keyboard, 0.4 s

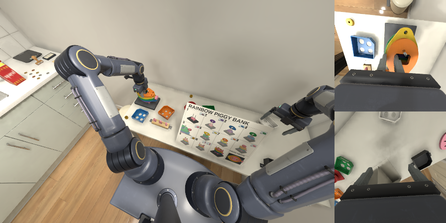R 555 529 250, 0 100 0, 62 0 -78, 103. L -175 624 537, 0 100 -1, 37 1 93, 20. Base. Camera 750, 0 85 53, 100 0 0

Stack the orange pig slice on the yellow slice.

L> z15
